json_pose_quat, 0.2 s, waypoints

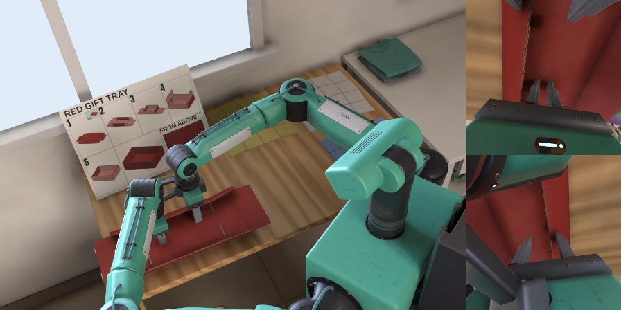R 596 47 807, -3 2 -100, 87 -49 -3, 51. L 635 158 775, 0 0 -100, -88 47 0, 16. Base. Camera -171 663 2040, 47 -50 -72, -79 -61 -9
{"right": {"position": [0.596, 0.047, 0.807], "rotation": [0.014, -0.862, -0.506, 0.007], "gripper": 0.051}, "left": {"position": [0.635, 0.158, 0.775], "rotation": [0.001, -0.513, 0.858, -0.001], "gripper": 0.016}, "base": [0.000, 0.000, 0.000]}

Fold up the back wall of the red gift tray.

{"right": {"position": [0.591, 0.050, 0.797], "rotation": [0.016, -0.860, -0.510, 0.012], "gripper": 0.050}, "left": {"position": [0.635, 0.159, 0.764], "rotation": [-0.001, -0.513, 0.858, 0.000], "gripper": 0.014}, "base": [0.000, 0.000, 0.001]}
